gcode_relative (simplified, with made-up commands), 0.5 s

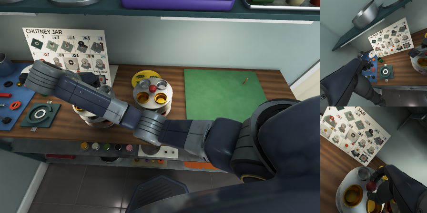R 540 101 194, 0 0 -100, 90 -44 0, 29, tips 15 24 124, 24 68 126, 6 69 126, -9 41 58, -22 40 52. L 485 367 394, 0 0 -100, -100 0 0, 96, tips 15 12 123, 21 -106 124, 4 -106 125, -13 -107 122, -28 -104 102. Base. Head -22 57. Camera 98 -24 656, 50 -21 -84, -38 -92 0

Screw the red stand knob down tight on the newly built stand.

T1 G91 G1 X-0.1 Y-0.4 Z0.1 A-0.1 B0.5 C59.8 S39.0
T1 M100 (thumb) 0.2 -3.5 0.1
T1 M100 (index) -1.1 3.8 0.1
T1 M100 (middle) 0.0 3.6 0.0
T1 M100 (ring) -1.2 -1.4 5.3
T1 M100 (little) -0.4 -0.4 4.5
T2 G91 G1 X0.1 Y-0.2 Z0.0
